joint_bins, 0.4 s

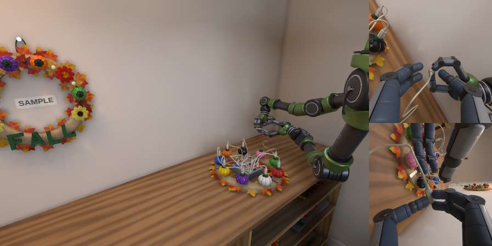R joints 6 55 36 26 -104 -106, 693 -121 167, -26 89 -37, -1 38 93, 4, tips 0 -11 128, 12 11 130, -12 9 130. L joints -49 18 75 -115 -43 -118, 639 -129 184, 93 32 -18, 34 -60 72, 30, tips 0 24 146, 12 -23 147, -12 -23 147. Torso joints 614. Base. Camera -62 972 630, 79 -53 -31, -56 -83 -3

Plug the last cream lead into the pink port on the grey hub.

128 128 129 128 128 128 0 128 128 129 128 128 128 128 128 128 132 151 70 76 106 175 32 128 120 126 128 134 127 128 134 127 128 128 128 128
